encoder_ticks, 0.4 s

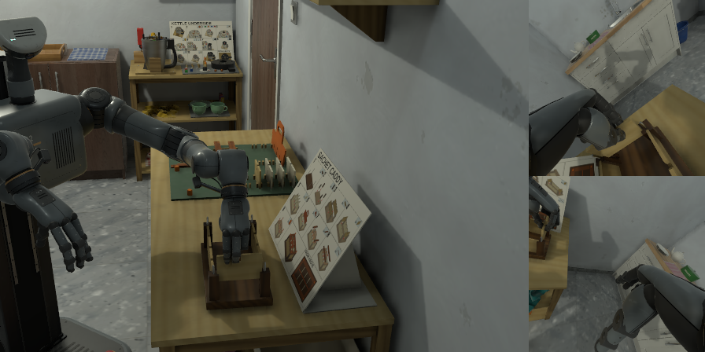R joints 25 65 5 124 62 -98 35, 534 -336 273, 0 0 -100, 100 0 0, 96, tips 17 -13 122, 29 106 123, 6 107 125, -18 107 121. L joints 67 28 -45 71 68 -65 -5, 712 -1 141, 2 -3 -100, -62 78 -4, 1, tips 17 -37 124, 24 -55 125, 6 -56 124, -13 -42 56. Torso joints 540. Base. Camera 1363 -1011 879, -45 80 -40, 87 49 2
2333,2789,2101,3460,2755,937,2449,96,17,-13,122,29,106,123,6,107,125,-18,107,121,2805,2364,1539,2859,2823,1305,1988,1,17,-37,124,24,-55,125,6,-56,124,-13,-42,56,540,0,0,2048

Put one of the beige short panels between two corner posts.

2333,2789,2102,3461,2755,937,2449,96,17,-13,122,29,106,124,6,107,125,-18,107,121,2767,2349,1523,2843,2802,1348,1970,0,19,-52,119,23,-46,122,6,-50,122,-13,-42,56,540,0,0,2048
